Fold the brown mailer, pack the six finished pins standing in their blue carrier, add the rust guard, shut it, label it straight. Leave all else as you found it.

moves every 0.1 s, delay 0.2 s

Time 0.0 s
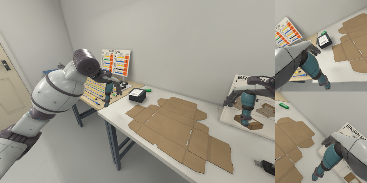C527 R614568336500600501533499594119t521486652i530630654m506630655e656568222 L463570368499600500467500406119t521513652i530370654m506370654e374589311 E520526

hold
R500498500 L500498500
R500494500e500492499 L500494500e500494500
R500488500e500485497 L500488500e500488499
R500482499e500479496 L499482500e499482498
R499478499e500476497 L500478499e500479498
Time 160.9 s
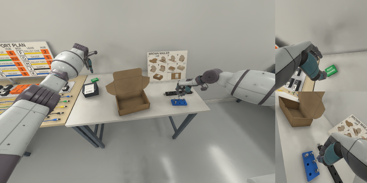C545 R587634373500600501427499568000t521545653i524572654m509555580e666553264 L381621447500600500559500419061t521483653i530401654m506401654e394577311 E493545

R500517496
hold
R500500500
hold
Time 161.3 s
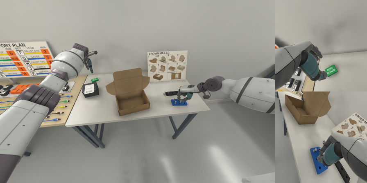C545 R588641369500600500427500568000t521546653i524572654m509556578e667553262 L381622447500600500559500419061t521483653i530401654m506401654e394577310 E493545

hold
hold
R500501500
R500502499
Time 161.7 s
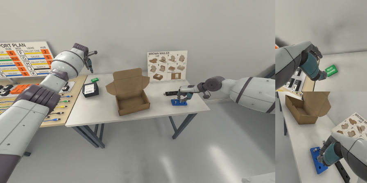C545 R588641369500600500427500568000t521546653i524572654m509556578e667554262 L381621447500600500559500419061t521483653i530401654m506401654e394577311 E493545

R500502498
R500502499
R500502500
R500503500
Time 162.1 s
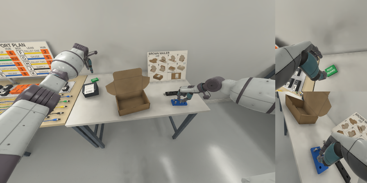C545 R588642368500600500427500568000t521546653i524572654m509556578e667554262 L381621447500600500559500419061t521483653i530401654m506401654e394577310 E493545

R500503500
R500503500
R500500500
hold
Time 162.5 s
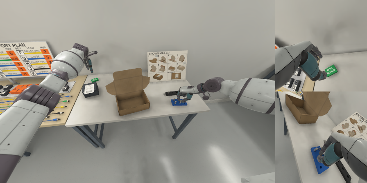C545 R588642368500600500427500568000t521546652i524572654m509556578e667554262 L381621447500600500559500419061t521483653i530401654m506401654e394577310 E493545

hold
hold
hold
hold
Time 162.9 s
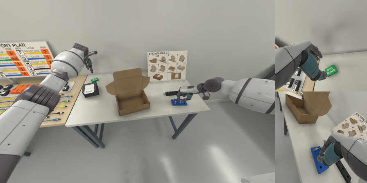C545 R588642368500600500427500568000t521546652i524572654m509556578e667554262 L381621447500600500559500419061t521483653i530401654m506401654e394577310 E493545

hold
hold
R499499500
hold
R499500500
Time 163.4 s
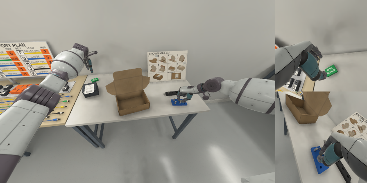C545 R588642368500600500427500568000t521546652i524572654m509556578e667554262 L381621447500600500559500419061t521483653i530401654m506401654e394577310 E493545

R500502500
R500503500
R500504500
R500505500
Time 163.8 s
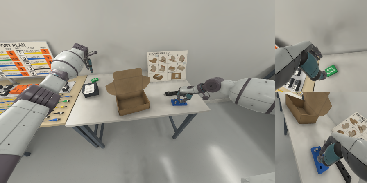C545 R587643368500600500427500568000t521546652i524572654m509556578e667554262 L381621447500600500559500419061t521483653i530401654m506401654e394577310 E493545

R500505500
R500505500
hold
R500502500t504511497
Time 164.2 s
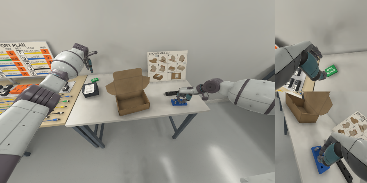C545 R587645368500600500427500568000t521546652i524572654m509556578e667555262 L381621447500600500559500419061t521483653i530401654m506401654e394577310 E493545

hold
hold
R500500500
hold
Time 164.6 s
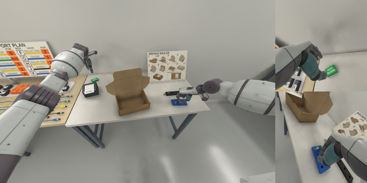C545 R587645368500600500427500568000t521545653i524572654m509556578e667555263 L381621447500600500559500419061t521483653i530401654m506401654e394577310 E493545

hold
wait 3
Rt502507498i501493498
Rt500501500i500499500
Rt500499500i500501500
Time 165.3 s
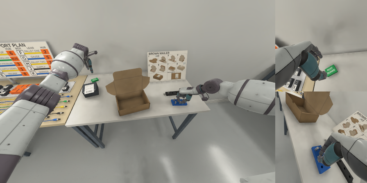C545 R587645368500600500427500568000t521545653i524572654m509556578e667555263 L381621447500600500559500419061t521483653i530401654m506401654e394577310 E493545

hold
Rt501499500i500501500
Ri500501500
Rt500496500i499504500
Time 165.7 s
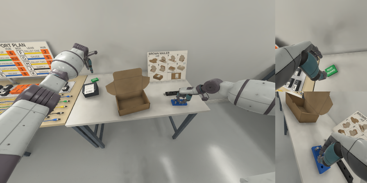C545 R587645368500600500427500568001t521543653i524574655m509556578e667555263 L381621447500600500559500419061t521483653i530401654m506401654e394577310 E493545

Rt500496500
Ri500502500
Rt500498500i500501500m500499505
R499495502t500497500i500502500
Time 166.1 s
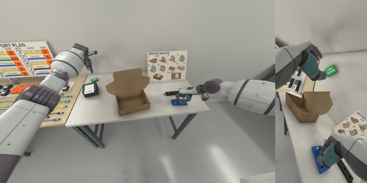C545 R587645368500600500427500568007t521539653i523577655m509556578e667555263 L381621447500600500559500419061t521483653i530401654m506401654e394577310 E493545

R497482506t500497500i499503500m500499510
R491475516t500497500m500500506
R482483532
R475496545m500500503
